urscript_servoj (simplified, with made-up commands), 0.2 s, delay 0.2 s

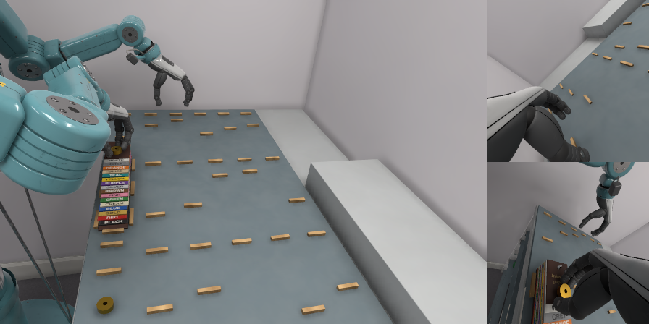R joints 64 7 -98 105 28 -64 53, 331 119 85, 1 -1 -100, 57 82 0, 24, tips 15 27 124, 24 67 125, 6 66 124. L joints 12 31 2 107 29 -76 8, 483 358 103, 0 -1 -100, -100 0 0, 66, tips 15 -7 124, 21 -87 126, 4 -87 125. Torso joints 363. Base. Camera 413 -629 512, 26 81 -52, 97 -24 10
right: servoj([1.1253, 0.1260, -1.7064, 1.8408, 0.4929, -1.1155, 0.9292])
right: rq_move(191)
right: set_thumb([0.015, 0.027, 0.124])
right: set_index([0.024, 0.067, 0.125])
right: set_middle([0.006, 0.066, 0.124])
left: servoj([0.2157, 0.5373, 0.0314, 1.8731, 0.4974, -1.3323, 0.1346])
left: rq_move(81)
left: set_thumb([0.015, -0.007, 0.124])
left: set_index([0.021, -0.087, 0.126])
left: set_middle([0.004, -0.087, 0.125])
set_torso([0.363])
set_base([0.000, 0.000, 0.0000])

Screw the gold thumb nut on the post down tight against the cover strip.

right: servoj([1.3679, 0.1186, -1.8642, 1.6444, 1.2669, -0.6365, -0.0492])
right: set_middle([0.006, 0.065, 0.124])
left: servoj([0.2164, 0.5377, 0.0312, 1.8736, 0.4971, -1.3333, 0.1351])
set_base([0.000, 0.000, -0.0003])
